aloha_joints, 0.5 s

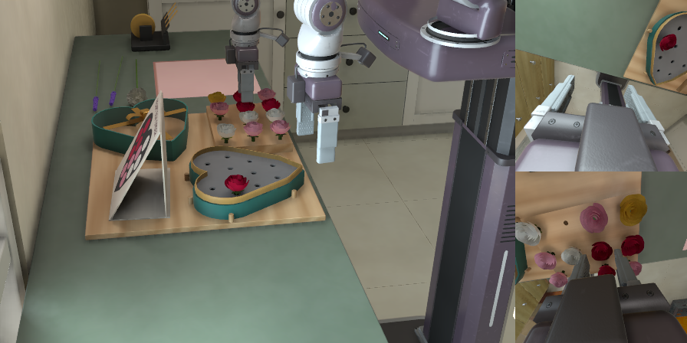R joints 21 48 32 101 -18 0 -2, 352 -299 103, -1 0 -100, -1 -100 0, 48. L joints 13 17 33 121 0 9 -8, 317 250 241, -1 0 -100, 10 -100 0, 94. Torso joints 876. Base. Camera 586 1281 769, -14 -86 -48, -99 16 1
[0.235, 0.292, 0.580, 2.116, -0.002, 0.164, -0.135, 1.00, 0.362, 0.839, 0.560, 1.755, -0.317, -0.006, -0.033, 0.51, 0.876, 0.000, 0.000, 0.000]

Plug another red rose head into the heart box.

[0.235, 0.292, 0.580, 2.116, -0.001, 0.164, -0.135, 1.00, 0.364, 0.856, 0.674, 1.620, -0.308, -0.005, -0.044, 0.48, 0.876, 0.000, 0.000, 0.000]
